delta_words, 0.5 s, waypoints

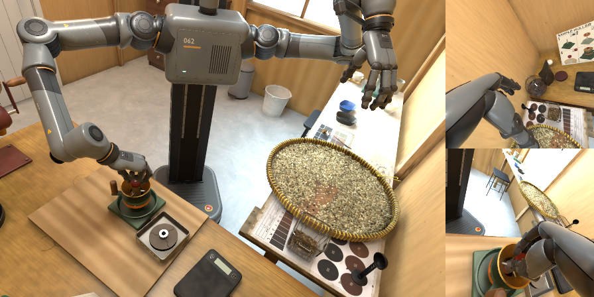R -176 669 553, 1 100 1, 95 -1 32, 13, tips 18 33 123, 24 57 122, 6 68 125, -14 43 56. L 381 275 579, 0 100 0, -19 0 98, 96, tips 17 13 122, 29 -106 123, 6 -107 125, -18 -107 121. Base. Camera 1557, 11 66 74, 99 -16 0

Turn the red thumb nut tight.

R right 1 near 4 tipaway 0 open 18t500489500i501512501m500508500r500499504 L right 1 down 1 near 2 tipaway 0 B500500500
